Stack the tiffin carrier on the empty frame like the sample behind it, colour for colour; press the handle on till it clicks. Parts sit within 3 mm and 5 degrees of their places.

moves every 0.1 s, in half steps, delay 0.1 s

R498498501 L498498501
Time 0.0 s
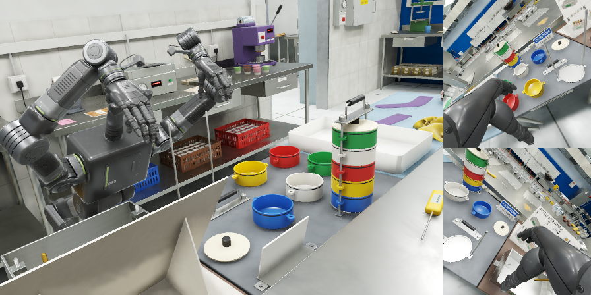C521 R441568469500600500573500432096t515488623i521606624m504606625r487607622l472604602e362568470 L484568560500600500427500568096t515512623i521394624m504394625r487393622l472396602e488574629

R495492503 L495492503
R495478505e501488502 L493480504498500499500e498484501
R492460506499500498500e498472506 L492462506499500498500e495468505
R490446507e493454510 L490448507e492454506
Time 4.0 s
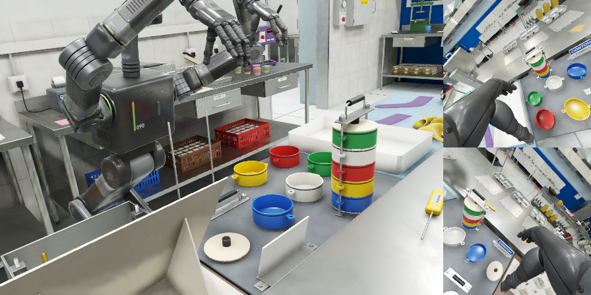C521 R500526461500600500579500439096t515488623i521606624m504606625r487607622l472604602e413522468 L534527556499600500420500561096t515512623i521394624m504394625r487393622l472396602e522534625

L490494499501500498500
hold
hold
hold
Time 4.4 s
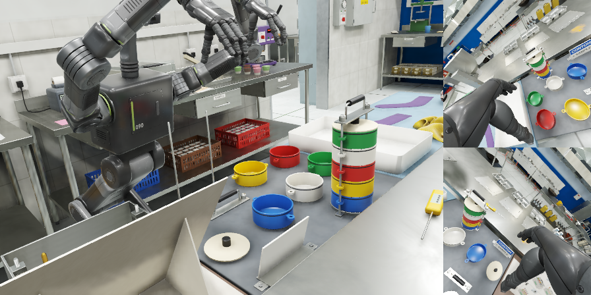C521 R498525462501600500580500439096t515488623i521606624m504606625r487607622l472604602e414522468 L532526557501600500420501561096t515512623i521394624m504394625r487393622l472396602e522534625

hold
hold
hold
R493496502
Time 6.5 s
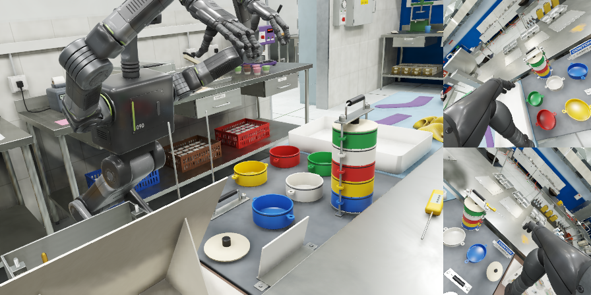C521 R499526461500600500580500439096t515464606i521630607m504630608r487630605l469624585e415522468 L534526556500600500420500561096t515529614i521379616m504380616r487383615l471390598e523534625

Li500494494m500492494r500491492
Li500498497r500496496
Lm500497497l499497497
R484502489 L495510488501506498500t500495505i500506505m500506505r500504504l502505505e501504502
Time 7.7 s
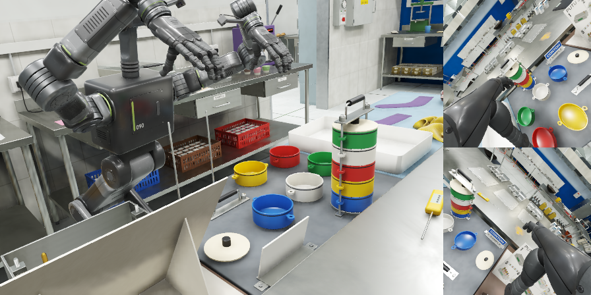C521 R475535441501600500579500439096t515464606i521630607m504630608r487630605l469624585e390533453 L530550531507600500451503587096t515527614i521381615m504380617r487379613l472383592e527544618

R436520453 L487578420500540494500
R457512469 L487578420500540494500i500499500
R479504486 L487578422499538496500t500496502i500504502m500502501
L489578420500538494500t500499500i500500501m500499500
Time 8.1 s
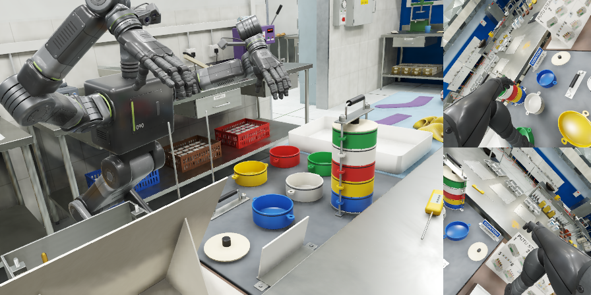C521 R464538432501600500579500439096t515464606i521630607m504630608r487630605l469624585e382538450 L528566515510599499476504597096t515526615i521380616m504380617r487379613l472383592e528553608

L489580420500538494500i500499500m500499500
L489578422500538494500i500498499
L487578422500540494500t500501500
L487576420500540494500
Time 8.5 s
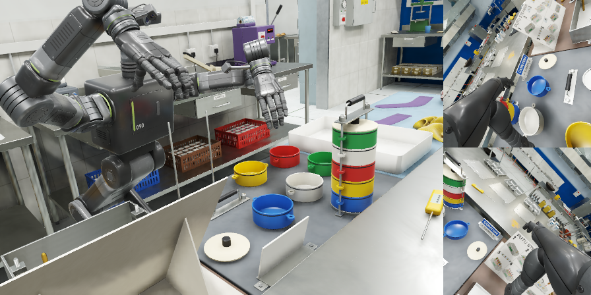C521 R464538432500600500580500439096t515464606i521630607m504630608r487630605l469624585e382537451 L526580500513599497500503600096t515525615i521381616m504380617r487379613l472383592e528560599

L487578420500538494500
L489578420500538494500
L489578422500540494500e464532421
L489578422500540494500e457524417
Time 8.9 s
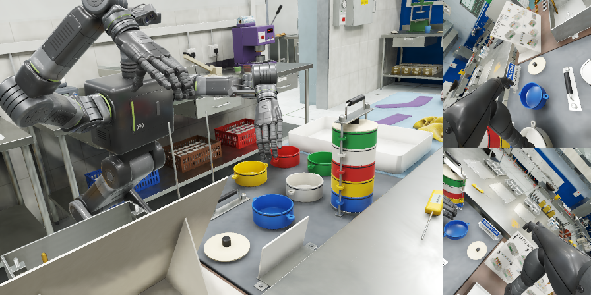C521 R464538431500600500579500439096t515464606i521630607m504630608r487630605l469624585e382537451 L524598481516599493530502595096t515526615i521380616m504380617r487379613l472383592e521570580

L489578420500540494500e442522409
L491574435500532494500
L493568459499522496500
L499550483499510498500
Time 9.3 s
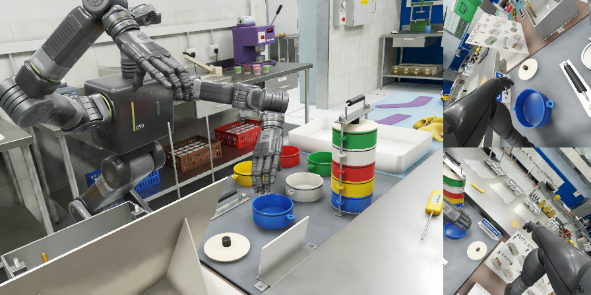C521 R464539431500600500579500439096t515464606i521630607m504630608r487630605l469624585e382537451 L522612467517598490551500586096t515526615i521380616m504380617r487379613l472383592e513573567

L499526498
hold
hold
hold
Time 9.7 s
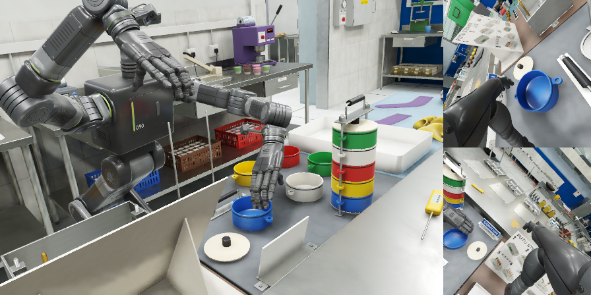C521 R464538432500600500580500439096t515464606i521630607m504630608r487630605l469624585e382537451 L522619465517598489555500584096t515526615i521380616m504380617r487379613l472383592e510576564

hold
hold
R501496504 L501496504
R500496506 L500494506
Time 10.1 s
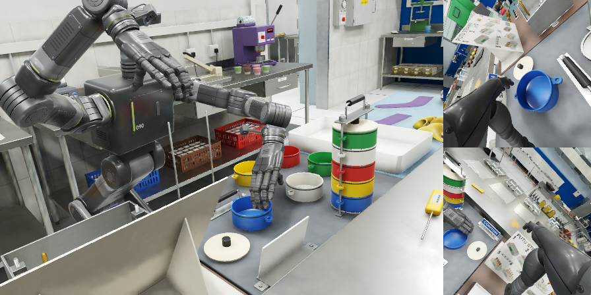C521 R464538431500600500579500439096t515464606i521630607m504630608r487630605l469624585e382537451 L522619465517598489555500584096t515526615i521380616m504380617r487379613l472383592e510576564

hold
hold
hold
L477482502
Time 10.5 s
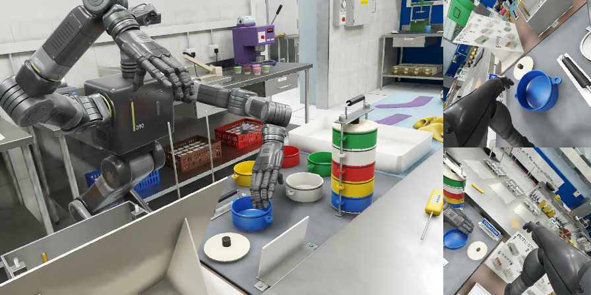C521 R464538432500600500579500439096t515464606i521630607m504630608r487630605l469624585e382537451 L522618465517598489555500584096t515526615i521380616m504380617r487379613l472383592e510576564

R499496504 L454468502
L433466502
L429482503
L447510504
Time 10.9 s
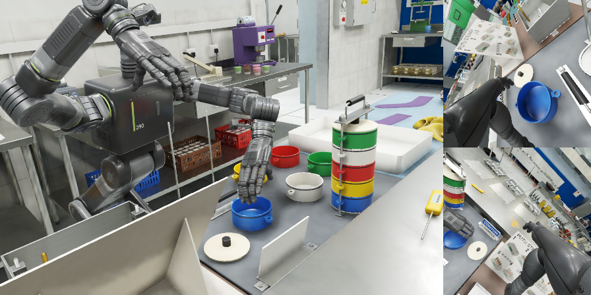C521 R464538432500600500579500439096t515464606i521630607m504630608r487630605l469624585e382537451 L510614465518598489555500584096t515526615i521380616m504380617r487379613l472383592e512575566

L478532504e501516504
L497530503e499512502
hold
hold
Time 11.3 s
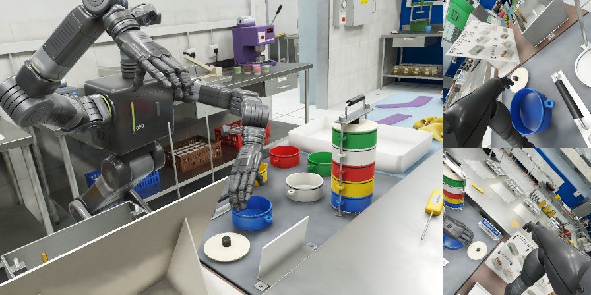C521 R464538432500600500579500439096t515464606i521630607m504630608r487630605l469624585e382537451 L508619465517598489554500584096t515526615i521380616m504380617r487379613l472383592e512578566

hold
hold
L499516504
L499534504
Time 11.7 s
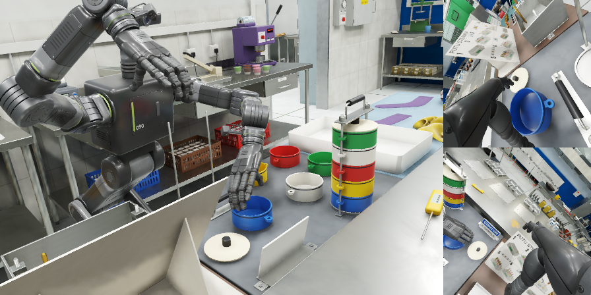C521 R464538432500600500579500439096t515464606i521630607m504630608r487630605l469624585e382537451 L507619465517598489555500584096t515526615i521380616m504380617r487379613l472383592e512577566

L499542502
L499534502
L497520503
hold
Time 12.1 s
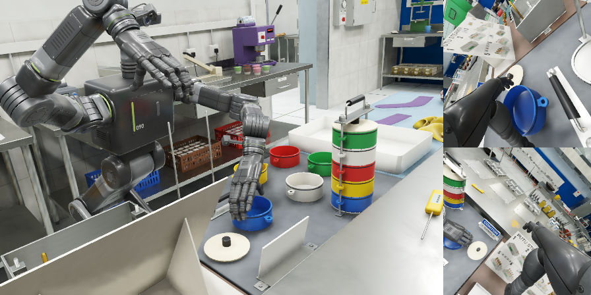C521 R464538432500600500579500439096t515464606i521630607m504630608r487630605l469624585e382537451 L507627465517598489555500584096t515526615i521380616m504380617r487379613l472383592e511582566

hold
Lt500498501i500504502m500503502r500503502l500502502
Lt500495503i500506504m500505504r500506504l500504504
Lm500505504l500504504
Li500505503m500506503r500505503l500505504
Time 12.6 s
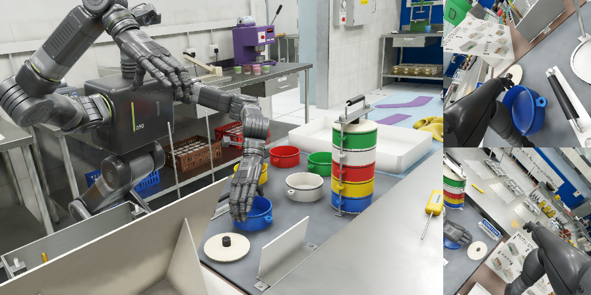C521 R464538432500600500579500439096t515464606i521630607m504630608r487630605l469624585e382537451 L507627465517598489555500584096t515523617i521385619m504383620r487383616l472386595e511582567

Li500506503m500506503r500505503l500505504
Lt500499501i500505503m500506503r500505503l500504503
Lt500498502i500504503m500505503r500505503l500504503
L501498502t500497502i500499499m500505502r500505502l500507504
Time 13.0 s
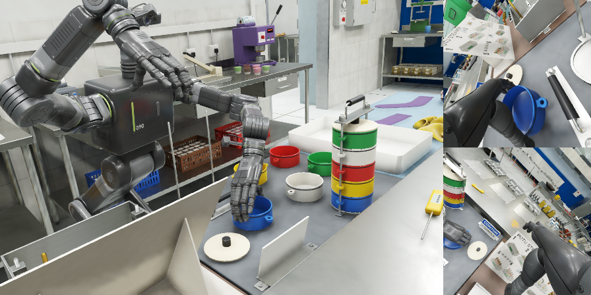C521 R464538432500600500579500439096t515464606i521630607m504630608r487630605l469624585e382537451 L507627465517598489555500584096t515520619i521390622m504390624r488389620l472391599e511582567

Lt500494503m500505501r500505502l500506504
Lt500493503m500505500r500505501
Lt500494501i500504502m500501500r500504500
Lt500487503i500509504m500503501
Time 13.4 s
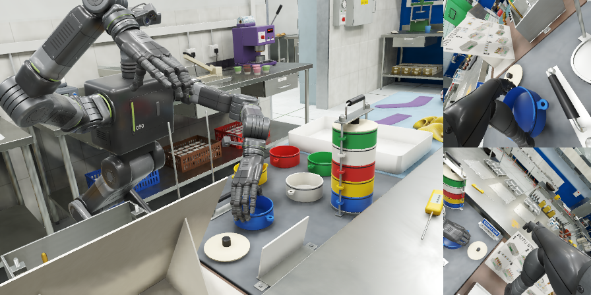C521 R464538432500600500579500439096t515464606i521630607m504630608r487630605l469624585e382537451 L507627465517598489555500584096t515518621i521389621m504393625r488395622l472397603e511582567

Lt500480504i500512504m500507501r500503501
Li500510503m500509501r500505501
L499494504
L499480502
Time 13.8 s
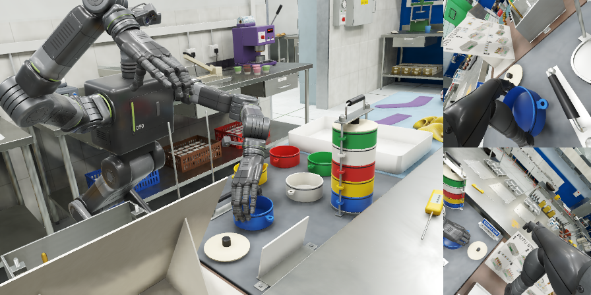C521 R464538432500600500579500439096t515464606i521630607m504630608r487630605l469624585e382537451 L507627465517598489555500584096t516514622i521394623m504393625r487397622l472398604e511582567

L499460502
L497430503498498499500t498483503
L495404505498496499500e507448498
L492386508500490500500e506434500
